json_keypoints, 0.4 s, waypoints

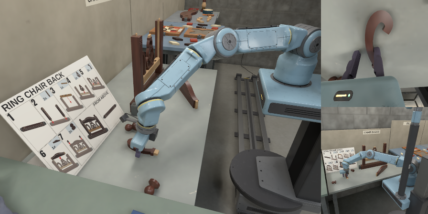R 607 468 17, 17 0 -99, -4 -100 0, 34. Base. Camera 386 1045 573, 22 -82 -53, -96 -27 1
{"arm": {"points": [586.2, 468.6, 135.4, 607.8, 495.3, 17.3, 605.7, 441.3, 17.0]}, "base": [0.0, 0.0, 0.000]}

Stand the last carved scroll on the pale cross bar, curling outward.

{"arm": {"points": [585.5, 470.5, 131.4, 607.3, 497.2, 13.3, 605.2, 443.2, 13.0]}, "base": [0.0, -0.3, 0.000]}
